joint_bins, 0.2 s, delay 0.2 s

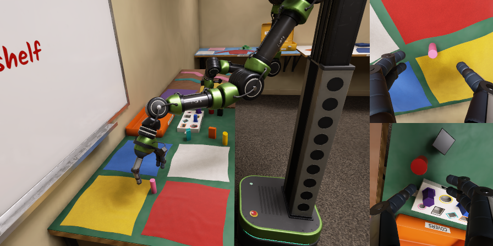R joints -25 -1 104 -39 -97 -101, 454 -121 101, -1 2 -100, -48 88 2, 52, tips 0 -36 145, 12 34 147, -12 34 146. L joints 30 29 63 -25 -59 -139, 593 565 94, 0 0 -100, 43 90 0, 90, tips 0 55 145, 12 -53 147, -12 -53 147. Torso joints 719. Base. Camera 314 1162 614, 20 -87 -46, -98 -20 -6

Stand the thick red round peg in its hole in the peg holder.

131 128 128 127 119 139 113 128 128 128 128 128 128 128 128 128 128 128 128 128 128 128 184 128 128 128 128 128 128 128 128 128 128 128 128 128
